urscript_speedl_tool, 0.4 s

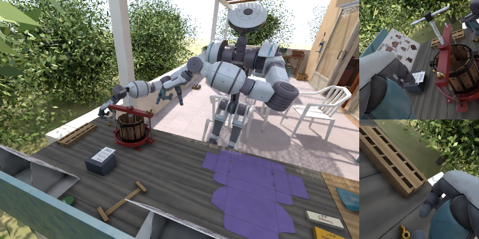R -557 676 1170, 0 100 0, -100 0 -6, 13, tips 24 35 133, 26 82 135, 9 54 93. L -45 388 884, -8 100 -1, 98 8 16, 85, tips 22 14 152, 21 -129 153, 9 -55 93. Base. Camera 743, 2 49 87, 100 -4 0

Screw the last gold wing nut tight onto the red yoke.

speedl(in_tool([0.000, -0.001, 0.010, 0.00, 0.02, 0.02]), a=5) # right
rq_move(227) # right
set_thumb([0.000, 0.000, 0.000]) # right
set_index([0.000, 0.000, 0.000]) # right
set_middle([0.000, 0.000, 0.000]) # right
speedl(in_tool([0.000, 0.000, 0.000, 0.00, 0.00, 0.00]), a=5) # left
rq_move(72) # left
set_thumb([0.000, 0.000, 0.000]) # left
set_index([0.000, 0.000, 0.000]) # left
set_middle([0.000, 0.000, 0.000]) # left
set_base([0.000, 0.000, 0.000])
